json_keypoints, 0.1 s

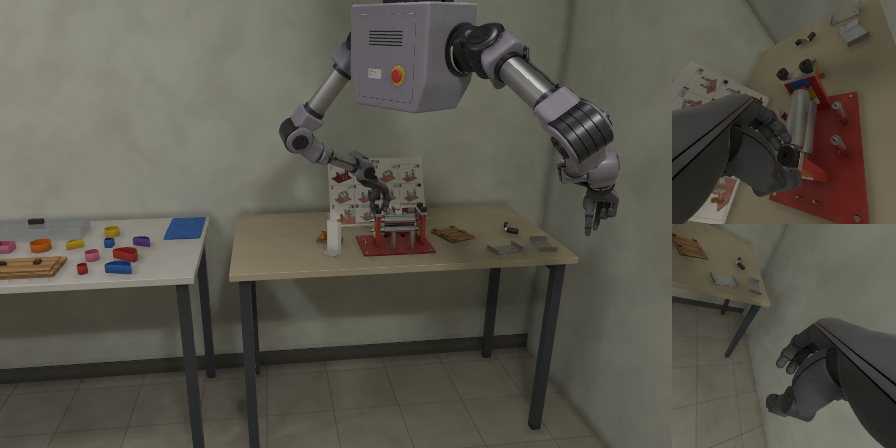R 321 -386 312, 0 0 -100, 94 34 0, 36, tips 15 21 125, 23 72 126, 5 72 125, -11 40 66, -27 38 59. L 272 409 162, -1 -1 -100, -100 -9 1, 35, tips 15 -22 125, 23 -72 125, 5 -72 125, -11 -40 66, -27 -37 59. Base. Camera -1059 -1083 822, 57 75 -34, 80 -60 0
{"right": {"points": [320.9, -385.6, 432.0, 294.7, -395.0, 312.0, 347.1, -376.1, 312.1], "thumb": [15.1, 21.4, 124.7], "index": [22.7, 71.8, 125.5], "middle": [5.0, 72.4, 125.2], "ring": [-11.3, 40.3, 65.7], "little": [-27.1, 37.9, 59.2]}, "left": {"points": [273.5, 410.4, 282.5, 244.9, 406.8, 162.8, 299.6, 411.6, 162.2], "thumb": [14.9, -22.1, 124.8], "index": [22.8, -72.3, 125.1], "middle": [5.0, -71.9, 125.0], "ring": [-11.3, -40.2, 66.1], "little": [-27.0, -37.4, 59.1]}, "base": [0.0, 0.0, 0.000]}

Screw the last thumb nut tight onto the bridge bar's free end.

{"right": {"points": [320.9, -385.6, 432.0, 294.7, -394.9, 312.0, 347.1, -376.0, 312.0], "thumb": [15.2, 21.4, 124.7], "index": [22.8, 71.8, 125.5], "middle": [5.0, 72.2, 125.1], "ring": [-11.5, 40.2, 65.8], "little": [-27.2, 37.8, 59.3]}, "left": {"points": [273.9, 408.4, 282.5, 250.1, 393.6, 162.6, 297.0, 422.2, 162.4], "thumb": [15.0, -22.2, 124.9], "index": [22.8, -72.3, 125.0], "middle": [5.0, -72.1, 124.9], "ring": [-11.5, -40.2, 66.2], "little": [-27.3, -37.6, 59.1]}}
